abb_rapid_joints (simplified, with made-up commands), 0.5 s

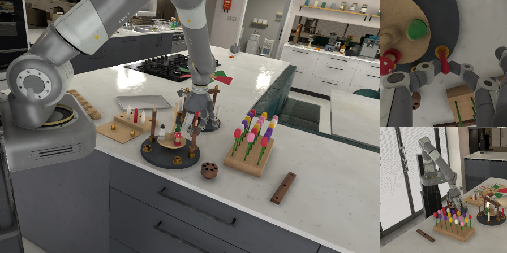R joints 24 38 35 111 -46 43 8, 590 51 93, 9 2 -100, 97 24 9, 7, tips 0 -14 173, 30 94 176, 0 16 177, -30 99 175. Torso joints 879. Base. Camera -23 -698 569, 56 71 -43, 82 -56 14
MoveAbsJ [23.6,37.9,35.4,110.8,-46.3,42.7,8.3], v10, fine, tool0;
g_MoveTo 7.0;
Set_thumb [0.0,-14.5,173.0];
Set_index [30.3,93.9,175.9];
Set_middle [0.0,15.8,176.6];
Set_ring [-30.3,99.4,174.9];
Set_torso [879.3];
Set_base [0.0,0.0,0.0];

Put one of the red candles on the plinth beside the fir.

MoveAbsJ [23.5,38.1,35.4,110.7,-46.1,43.2,8.0], v10, fine, tool0;
g_MoveTo 13.2;
Set_thumb [0.0,-18.6,172.7];
Set_index [30.3,94.0,175.8];
Set_middle [0.0,19.3,176.4];
Set_ring [-30.3,99.2,175.0];
